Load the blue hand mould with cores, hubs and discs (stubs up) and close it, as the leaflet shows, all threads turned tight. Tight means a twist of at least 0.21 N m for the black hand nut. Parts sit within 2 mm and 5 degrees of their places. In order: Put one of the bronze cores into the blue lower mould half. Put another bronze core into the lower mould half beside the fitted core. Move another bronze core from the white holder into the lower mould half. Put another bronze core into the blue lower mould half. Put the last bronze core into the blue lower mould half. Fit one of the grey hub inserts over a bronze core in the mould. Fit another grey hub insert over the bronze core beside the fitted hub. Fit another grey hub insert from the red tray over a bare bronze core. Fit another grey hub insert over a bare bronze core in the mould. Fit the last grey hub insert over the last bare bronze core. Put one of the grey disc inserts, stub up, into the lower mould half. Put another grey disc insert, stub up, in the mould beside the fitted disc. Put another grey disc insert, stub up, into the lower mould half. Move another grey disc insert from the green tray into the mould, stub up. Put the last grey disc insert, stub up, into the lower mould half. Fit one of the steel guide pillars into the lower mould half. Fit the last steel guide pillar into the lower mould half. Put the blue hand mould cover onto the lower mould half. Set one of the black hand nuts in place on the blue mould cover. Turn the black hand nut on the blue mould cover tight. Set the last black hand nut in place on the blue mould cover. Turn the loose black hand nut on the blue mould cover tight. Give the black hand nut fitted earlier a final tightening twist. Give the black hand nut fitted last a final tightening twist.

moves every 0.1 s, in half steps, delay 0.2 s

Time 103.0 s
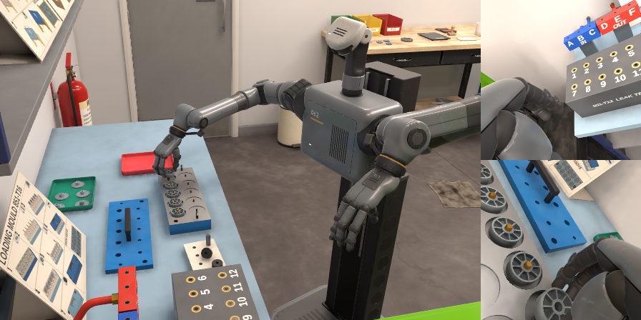C527 R439715639498600502430500429036t517519623i526573625m506571624r486542556e530659705 L569649459500600500579500562096t517513622i529394623m506393625r482393621e668599516

R500510500
R500510500
R500508500
R500504500
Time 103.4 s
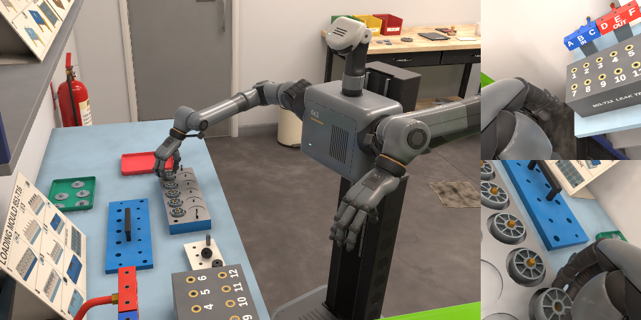C527 R439717639498600502430500429036t517519623i526573625m506571624r486542556e530660705 L569648459500600500579500562096t517513622i529394623m506393625r482393621e668599516

R500502500
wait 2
R500500500t500505499i500497499m500497499
Rt500499500i500499500m500499500
R500498500i500501500m500501500
